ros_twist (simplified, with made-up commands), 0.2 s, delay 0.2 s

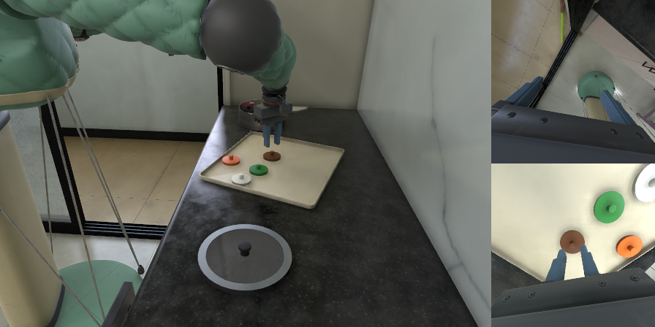R 715 -127 59, 0 0 -100, -96 -28 0, 27. L 456 451 242, 0 0 -100, 0 -100 0, 110. Base. Camera 392 -1066 515, 22 85 -47, 97 -24 0

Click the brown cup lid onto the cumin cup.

right_twist: {linear: {x: 0.001, y: 0.001, z: -0.002}, angular: {x: 0.00, y: 0.00, z: 0.00}}
right_gripper: {position: 0.027}
left_twist: {linear: {x: 0.000, y: 0.000, z: 0.000}, angular: {x: 0.00, y: 0.00, z: 0.00}}
left_gripper: {position: 0.110}
cmd_vel: {linear: {x: 0.000, y: 0.000}, angular: {z: 0.00}}
